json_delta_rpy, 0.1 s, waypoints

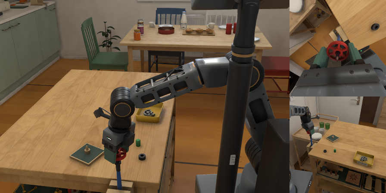R 87 473 1003, 10 15 -98, 82 -58 0, 58. Base. Camera -687 399 1579, 90 -2 -44, -4 -100 -2

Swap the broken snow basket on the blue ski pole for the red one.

{"arm": {"position": {"x": -0.2, "y": -0.3, "z": -23.7}, "grip": 0.51}}
